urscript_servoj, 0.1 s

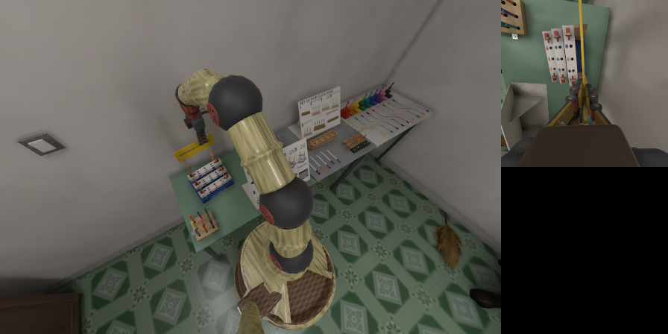R joints 0 20 24 76 -1 56 -92, 696 -1 314, 7 -2 -100, 100 5 7, 2. Torso joints 249. Camera 38 150 969, 46 -33 -82, -58 -82 0
servoj([-0.0034, 0.3470, 0.4195, 1.3210, -0.0191, 0.9825, -1.6111])
rq_move(251)
set_torso([0.249])

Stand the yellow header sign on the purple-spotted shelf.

servoj([-0.0049, 0.3489, 0.4198, 1.3214, -0.0278, 0.9859, -1.6139])
rq_move(255)
